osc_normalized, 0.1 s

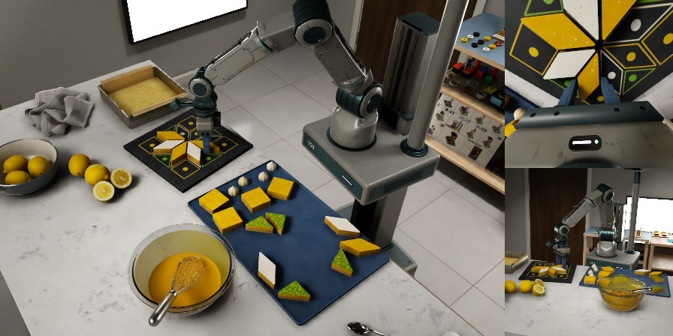R 516 -149 37, 0 -1 -100, -47 -88 1, 45. Base. Camera 975 954 1004, -36 -65 -67, -87 49 1

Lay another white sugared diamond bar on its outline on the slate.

[0.000, 0.000, 0.031, 0.000, 0.000, 0.000, 0.06, 0.000, 0.000, 0.000]
